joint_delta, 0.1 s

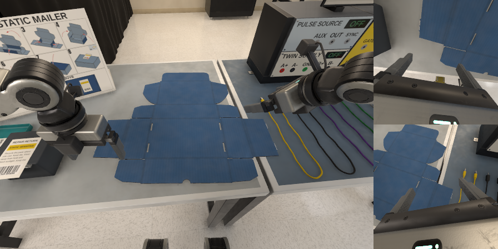R joints 64 74 -67 131 57 -58 30, 454 -226 140, 63 25 -73, 49 -87 12, 110. L joints 82 64 -88 132 84 -88 68, 323 218 81, 1 0 -100, -1 -100 0, 110. Torso joints 386. Base. Head -1 50. Camera 117 -1 434, 65 -1 -76, -2 -100 0

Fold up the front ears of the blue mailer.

R578469416508593392634500 L502500502500504498500500 T498 B500500500 E500500
